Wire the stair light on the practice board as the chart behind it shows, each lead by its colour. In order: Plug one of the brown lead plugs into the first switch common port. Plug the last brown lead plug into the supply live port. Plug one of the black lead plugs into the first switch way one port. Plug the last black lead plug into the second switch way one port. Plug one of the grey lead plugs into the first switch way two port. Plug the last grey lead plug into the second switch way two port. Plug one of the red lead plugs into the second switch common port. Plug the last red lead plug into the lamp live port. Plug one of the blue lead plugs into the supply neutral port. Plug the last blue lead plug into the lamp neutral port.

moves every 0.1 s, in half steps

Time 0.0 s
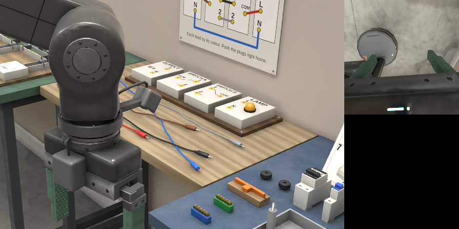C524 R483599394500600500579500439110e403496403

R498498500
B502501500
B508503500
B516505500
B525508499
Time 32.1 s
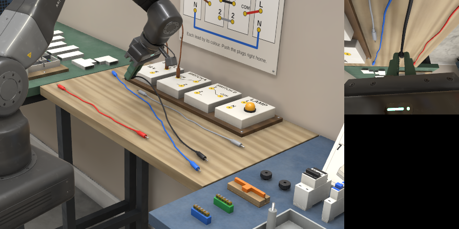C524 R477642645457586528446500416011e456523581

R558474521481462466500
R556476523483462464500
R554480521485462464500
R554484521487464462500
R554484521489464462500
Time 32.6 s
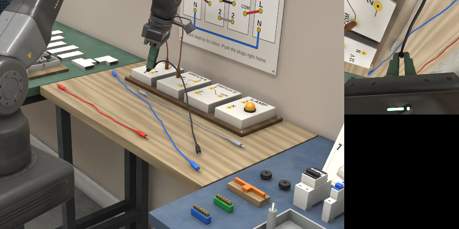C524 R492636651483598504477500403011e453527588

R550486521493462462500
R550490519495462462500
R550490519499462462500
R550492519501462460500
R550496515505462460500
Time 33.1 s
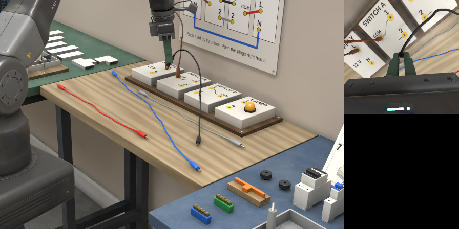C524 R506634657518598502513500401011e449529592

R548498515507462462500
R548500515509462464500
R548504515511464464500
R552510513515464464500
R552516515517464468500
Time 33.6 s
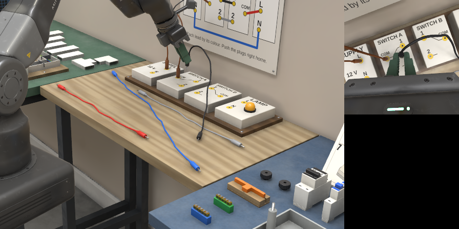C524 R520635662545586523546500411011e449528591

R542528513512476478500
R532536509508488490500
R518532504
R508520500502498498500
hold
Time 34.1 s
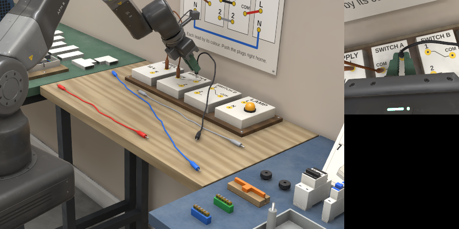C524 R526643665549581531554500416011e455534593

R498502498
hold
hold
R500504498
R500510498
R500516496
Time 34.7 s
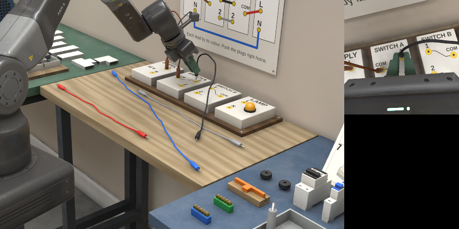C524 R526644665549581532554500416011e456535593

R500518496
R500522498
R500524498
R500530498
R500534498
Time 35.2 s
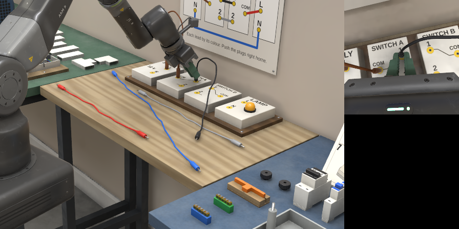C524 R526648664550581532554500416011e457537594

R500534498
hold
R500518498
R500506498
R500500498
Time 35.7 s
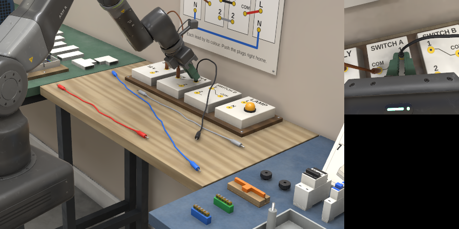C524 R526649664550580532554500416011e457538595

R500496498
R500494498
hold
hold
R498494498500500500513
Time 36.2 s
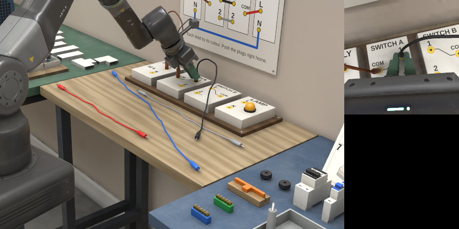C524 R526649664549581531554500416011e457537595

hold
hold
hold
hold
hold
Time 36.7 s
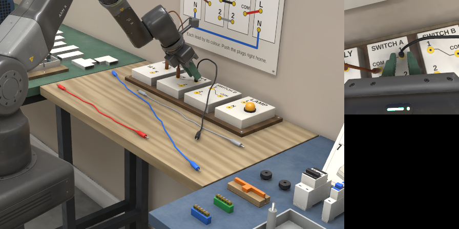C524 R525648664549581531554500416024e457537594

hold
R500500498
hold
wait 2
R492484492
R482468484
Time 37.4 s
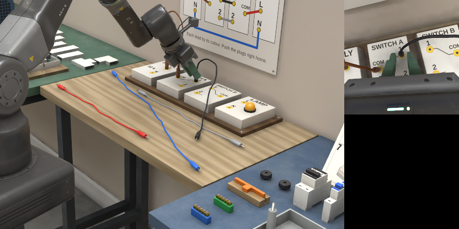C524 R525646664549581531554500416024e456536594

R476454470498500504500
R475452460496500508500
R481462460490498512500
R489476464486496518500
R493484464482494526500
